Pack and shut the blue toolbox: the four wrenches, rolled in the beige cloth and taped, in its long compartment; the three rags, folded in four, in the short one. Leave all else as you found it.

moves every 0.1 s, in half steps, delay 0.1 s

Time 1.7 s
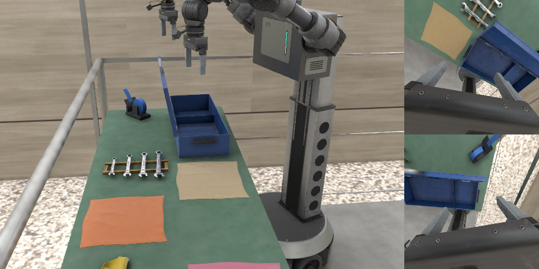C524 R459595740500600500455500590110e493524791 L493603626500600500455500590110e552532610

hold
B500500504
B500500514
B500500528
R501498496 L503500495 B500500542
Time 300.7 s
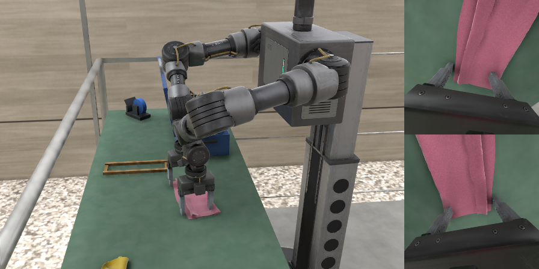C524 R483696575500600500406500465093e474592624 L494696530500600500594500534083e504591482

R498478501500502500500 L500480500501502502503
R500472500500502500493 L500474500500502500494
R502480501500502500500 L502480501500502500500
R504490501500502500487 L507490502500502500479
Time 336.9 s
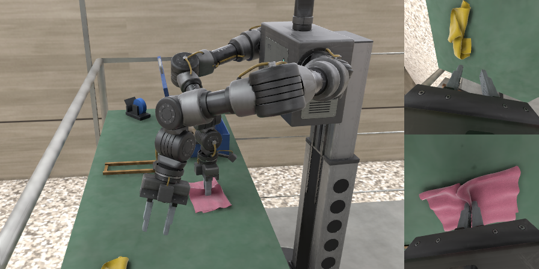C524 R504696556500600500527500404004e483597605 L471653448477593470596526507040e537564446

R500484500
R500482500
R498480501
R499480502
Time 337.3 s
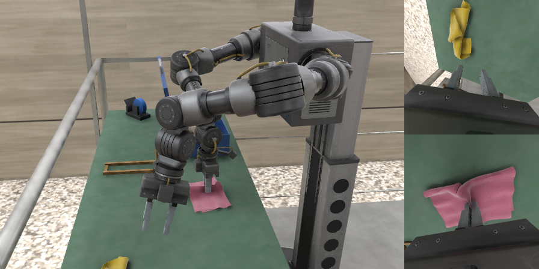C524 R504692556500600500527500404003e483595605 L471653448477593470596526507040e537564446

R501478502
R500476500
R498474501
R498472501
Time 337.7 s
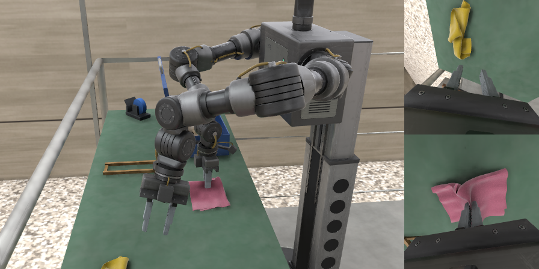C524 R504687556500600500527500404003e482592606 L471653448477593470596526507040e537564446

R497468503
R496464501
R496462501
R495462503
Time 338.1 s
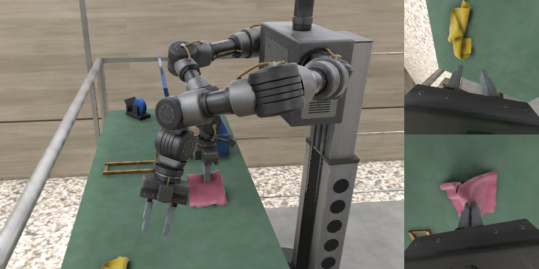C524 R503681556500600500527500404003e481587607 L471653448477593470596526507040e537564446

R495462503
R493462504e497456503 Le500502500
R493462504e502444499
R494462502e499452504
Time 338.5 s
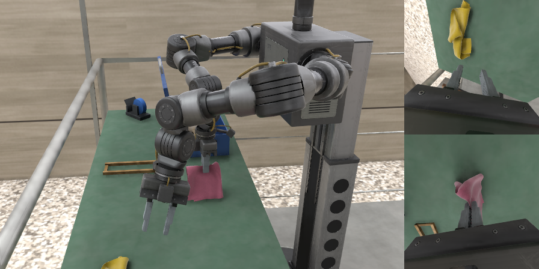C524 R502672557500600500526500404003e480580608 L471653448477593470596526507040e537564446

R495464503e500468506
R493466506e498474509
R491470506499502498500
R492470508499504498500
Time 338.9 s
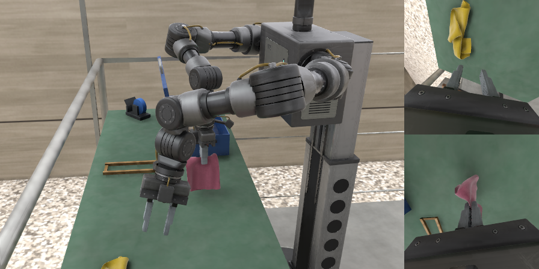C524 R500665558500600500527500404003e480571609 L471653448477593470596526507040e537564446

R490470515500510500500e498466515
R489470520500516500500e500454516
R488470526500522500500e496464524
R488470532502526499500e490474534
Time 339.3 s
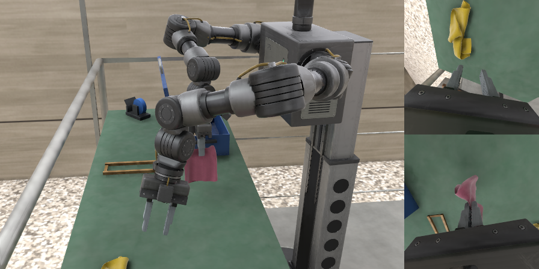C524 R498658560500600499520499402003e479564613 L471653448477593470596526507040e537564446

R485472537502530499500e489476538
R484472540500534500500e490472542
R485472543500538500500e495462543
R487474545500538500500e493468545
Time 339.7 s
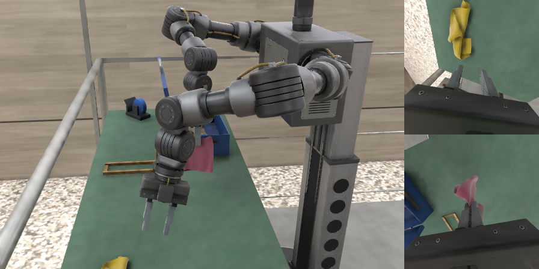C524 R495652568500600500497500400003e477558621 L471653448477593470596526507040e537564446

R488476547500538500500e492478548
R486478547502538499500
R488482549502536499500
R490486548500534500500
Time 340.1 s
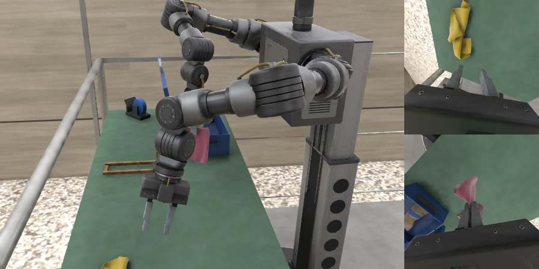C524 R492646578500600500469500405003e476553631 L471653448477593470596526507040e537564446

R493488545500530500500
R495490545500528500500
R496492547500528500500
R496492547500526500500
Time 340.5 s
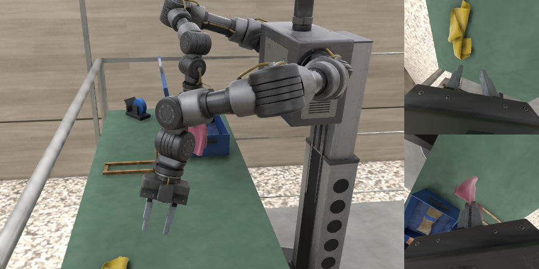C524 R490644588500600500448500415003e474551642 L471653448477593470596526507040e537564446

R498492548500526500500
R499494550500526500500
R499494552500528500500
R499494552501526502500
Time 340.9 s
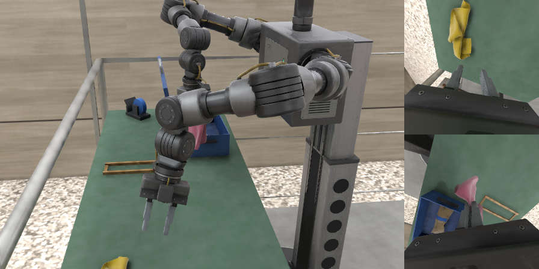C524 R490642598499600499432499427003e474551653 L471653448477593470596526507040e537564446

R499494552499526502500e508490552
R498496554499524502500e510488553
R498496556501522502500e513480550
R498496556501520502500e517474549
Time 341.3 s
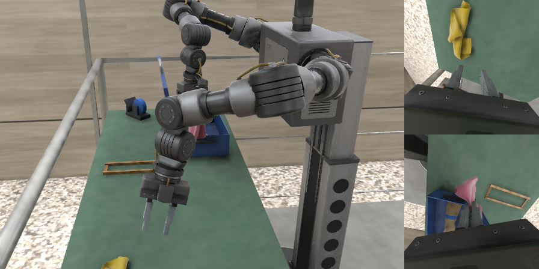C524 R490641610497600499419497441003e475549664 L471653448477593470596526507040e537564446

R496496555501520502500e516482554
R496498557501518502500e515494558
R495500557501514502500e516500560
R493500558501512504500
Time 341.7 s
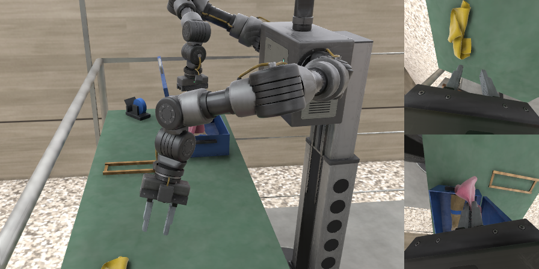C524 R489641622496600499412496453003e479546676 L471653448477593470596526507040e537564446

R493502560501510504500
R492504562501510504500
R492508562502510506500
R492510564502510508500e526498551
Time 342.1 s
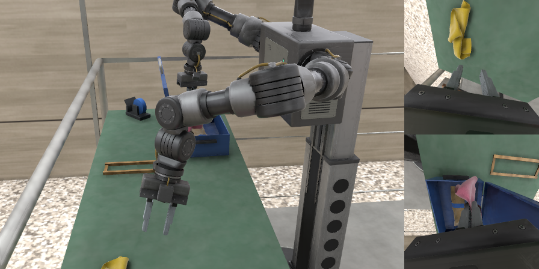C524 R487641635493600500408494461003e483548690 L471653448477593470596526507040e537564446

R493510566502508508500e535476545
R491512567504508507500e541442528
R491512567504508507500e543432513
R491510567502508508500e542454524
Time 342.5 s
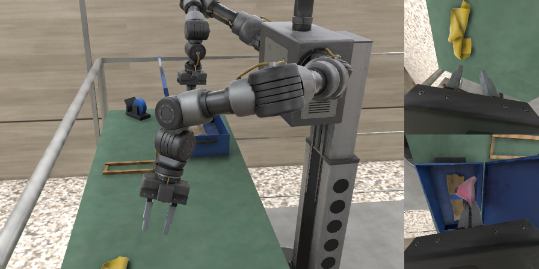C524 R486644649488599502407489466003e490543699 L471653448477593470596526507040e537564446

R493512566502506508500
R491514569502506506500e534540574
R492514570502508506500e540564587
R491514569502508506500e542574582
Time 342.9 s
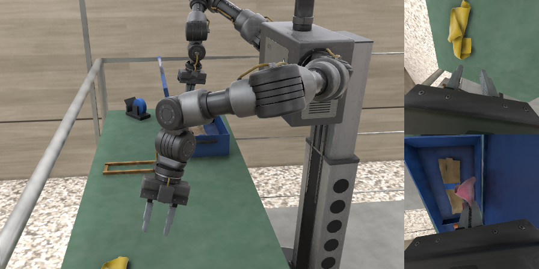C524 R484646663483598504406485470003e498541709 L471653448477593470596526507040e537564446

R492512564504506507500e545570577
R492510562503506505500e552566571
R492508562501506504500e557558559
R492508564501506504500
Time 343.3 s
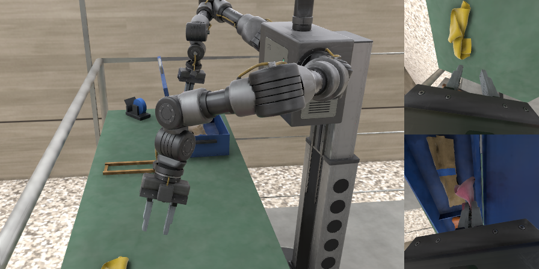C524 R482649677479598506405481475003e509557726 L471653448477593470596526507040e537564446

R492506564502506506500
R490506565
R490506565501506504500
R490506565501506504500
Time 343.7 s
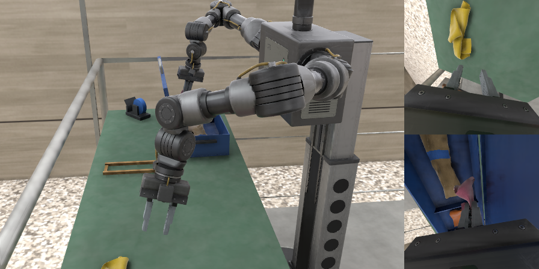C524 R480651691477597507405479478003e523567737 L471653448477593470596526507040e537564446

R490506565501506504500
R488504563
R489506561503504503500
R488506557503504503500
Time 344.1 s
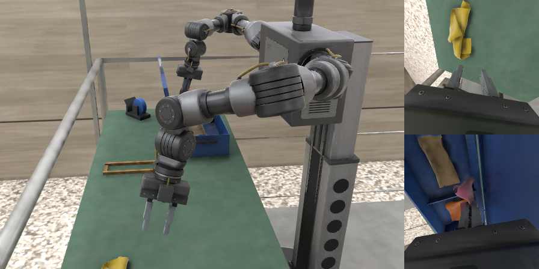C524 R478652705475597508405477482003e535577743 L471653448477593470596526507040e537564446

R489506553501504502500
R490506548501504502500
R491506544501504502500e522510505 Le501500502
R493504535e516504504
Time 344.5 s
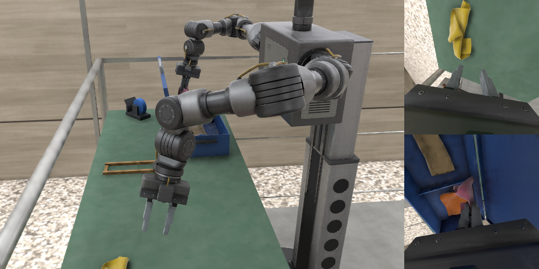C524 R475653717474596509404475484003e542583745 L471653448477593470596526507040e537564446

R497504519e511504503
Re502502501
hold
R500500500
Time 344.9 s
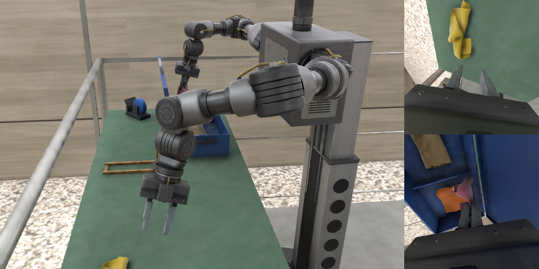C524 R474654722473596509404475485003e544583745 L471653448477593470596526507040e537564446

hold
hold
R497502511498500501500
R493506520
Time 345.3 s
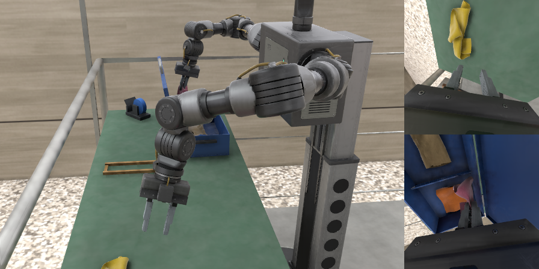C524 R474654722473596509404475485003e544583745 L471653448477593470596526507040e537564446

R492510525496500499500
R492512525496500499500
R492510523494500500500
R493510520494500500500
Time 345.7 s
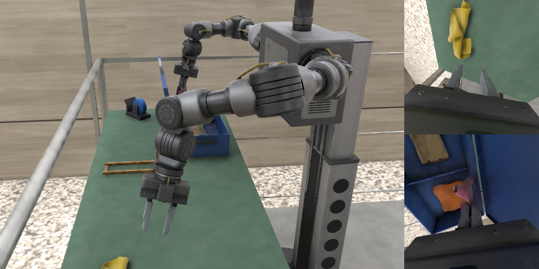C524 R473656727474596506404475485003e545584746 L471653448477593470596526507040e537564446

R492508517496500499500
R493508514496500499500
R494506510496500499500
R496506507496500499500
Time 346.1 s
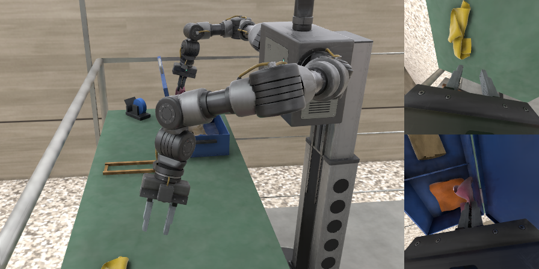C524 R471658731475597502404475486003e545584746 L471653448477593470596526507040e537564446

hold
R501500502
hold
hold
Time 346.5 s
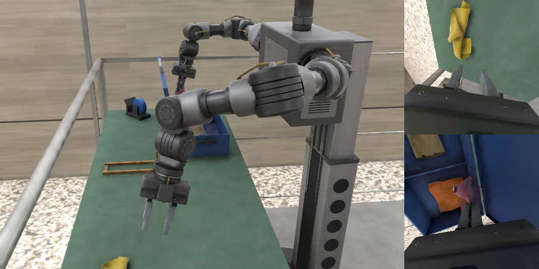C524 R470659732475597501404476486003e545584746 L471653448477593470596526507040e537564446

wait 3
R498506499
R496514499
R493520498498500499500
R493522498
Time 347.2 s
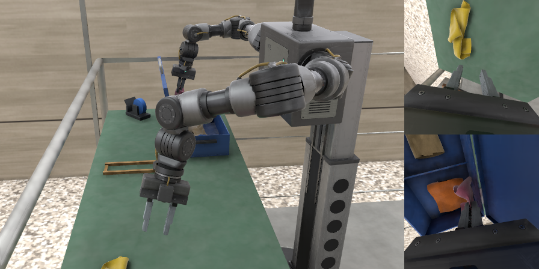C524 R470661732475597500404476486003e545584746 L471653448477593470596526507040e537564446

R496522499498500501500
R500518500498500501500
R511514501498500501500
R519512501498500501500
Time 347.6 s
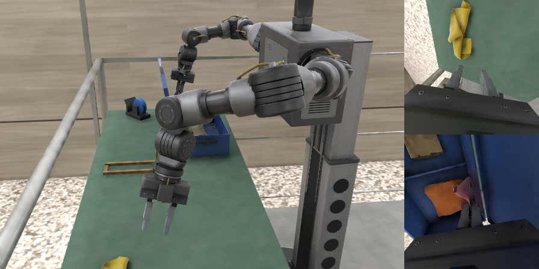C524 R469665731476597499404476486003e543584745 L471653448477593470596526507040e537564446

R523512502498500501500
R523512502498500501500
R526512503
R526512503
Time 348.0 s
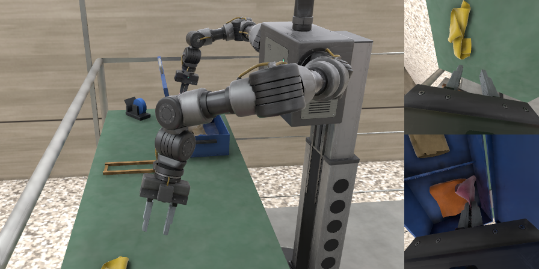C524 R474668732476597497404476486003e548586746 L471653448477593470596526507040e537564446

R528512503
R528512503
R528514505
R526516503
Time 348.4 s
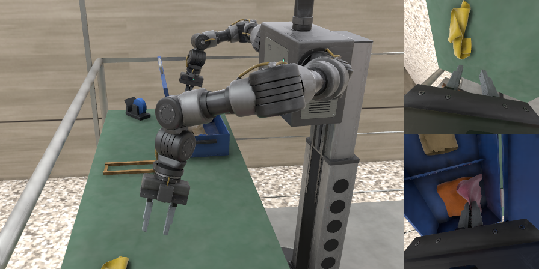C524 R480671733476597497404476486003e553588747 L471653448477593470596526507040e537564446

R526520503
R524522504
R524524504
R521524503
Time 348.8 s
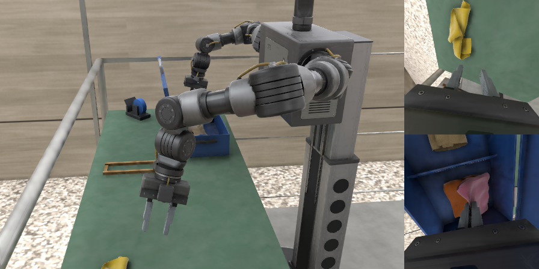C524 R485675733476597497404476486003e558590747 L471653448477593470596526507040e537564446

R521524503
R519524501499500498500
R519526501
R515524502499500498500e498492501
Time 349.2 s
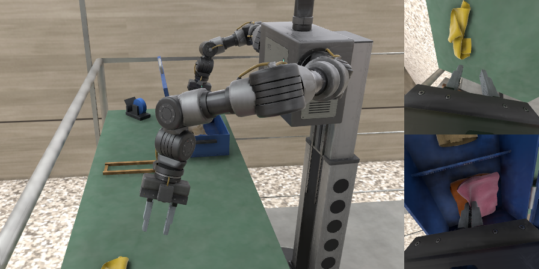C524 R490681734477597497404476486003e561591747 L471653448477593470596526507040e537564446

R513520501e496488501
R510514499e496488501
R506508500e498492501
Re500498500
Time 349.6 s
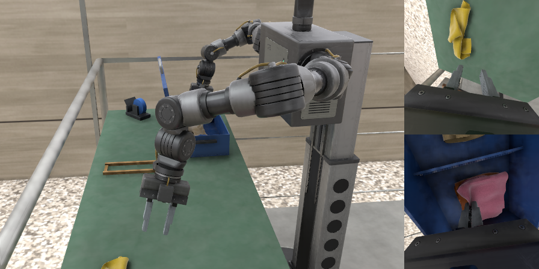C524 R492685734477597497404477486003e561589747 L471653448477593470596526507040e537564446

hold
hold
R502498499501500498515
R502498499501500498508
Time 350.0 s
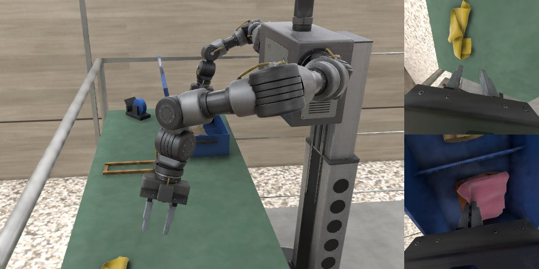C524 R492685734477597497404477486003e561589747 L471653448477593470596526507040e537564446

R502500501
R504500501
R506498500499500498505
R506498500499500498506
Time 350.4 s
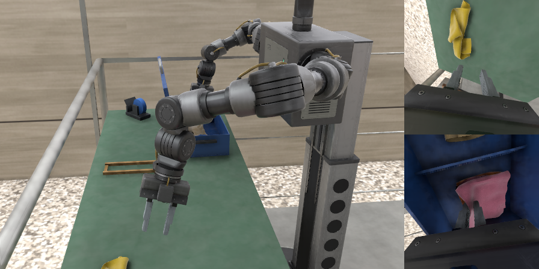C524 R493685734478598498403478486011e561588747 L471653448477593470596526507040e537564446

R506500500501500496500
R511500501501500496500
R515498502501500496500
R518498504500500494500
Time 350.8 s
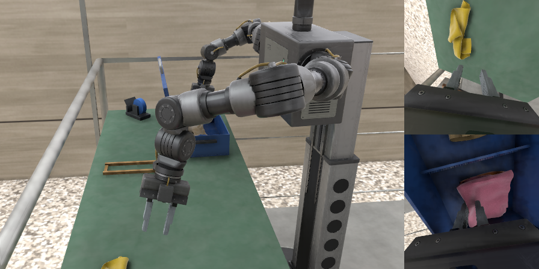C524 R495685734481598498403481486017e561588747 L471653448477593470596526507040e537564446

R515496502
R513496503501500496500
R509492502
R504486501
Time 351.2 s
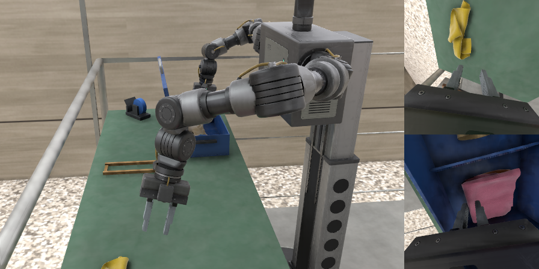C524 R498684735485599498402484486017e562588747 L471653448477593470596526507040e537564446

R504478499
R504472499
R502470499e516506500
R500470500500500500506
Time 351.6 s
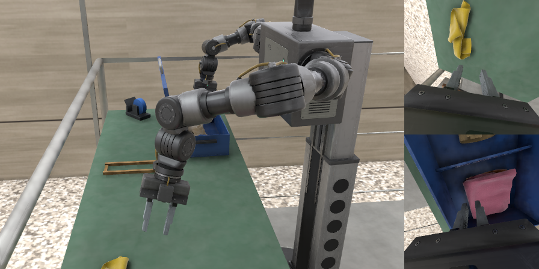C524 R499679735484599498402484486017e564588747 L471653448477593470596526507040e537564446

R497468497
R495466489502500499511
R489466482506502498500e482478503
R486466479506502498506e471476501
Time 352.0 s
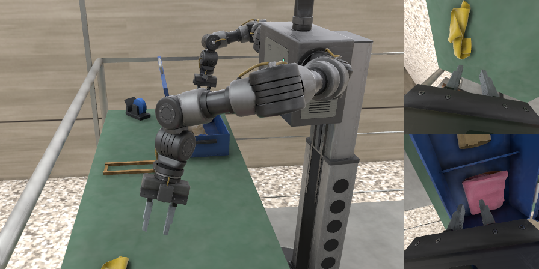C524 R498672734484599499402484486034e566588747 L471653448477593470596526507040e537564446

R488470478506500498500e473482501
R490476484504500499500e477486500
R494488491
hold
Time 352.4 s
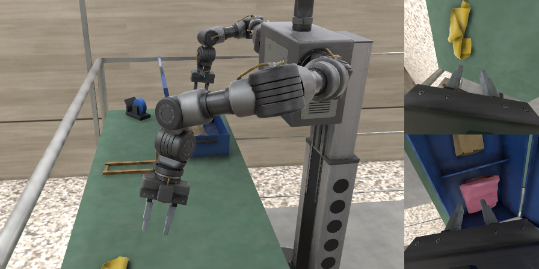C524 R495666730485599503402486486040e561584748 L471653448477593470596526507040e537564446

hold
R500500500502500499500 L498502501502494501504
L496504499505488503503
L493506498508482506500
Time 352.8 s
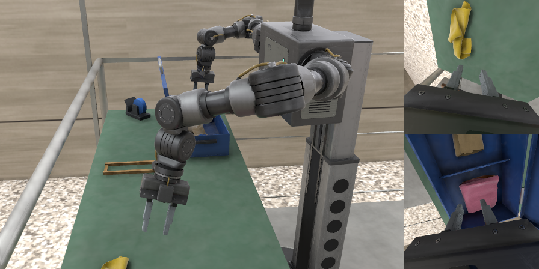C524 R495666730486599504402486486040e560583748 L471654448478593470596526510040e537564446

L493508496510478508500
L493508496512476507500
L491510496512474507504
L489510497513472509500
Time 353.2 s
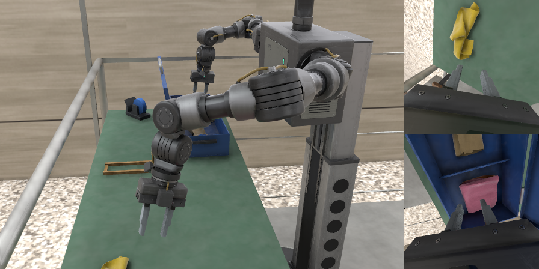C524 R495666730486599504402486486040e560583748 L469655448478594474591530528043e537566446

L489510497515470509506
L488512495515468509500
L486512495515466509500
L489514497515468509500
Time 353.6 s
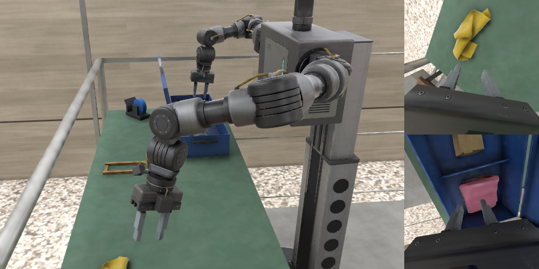C524 R495666730486599504402486486040e560583748 L466658447477595478580531551049e536569445

L489512497515468509500
L491512496513468509500
L491512496512470507504
L491514496512470505500
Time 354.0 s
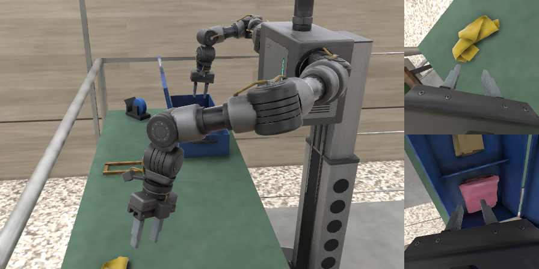C524 R495666730486599504402486486040e560583748 L464660446476595483563529572049e536573445

L491516496514470505500e493508504
L491518496514468505497
L491520496514468505500
L491522498516466504500
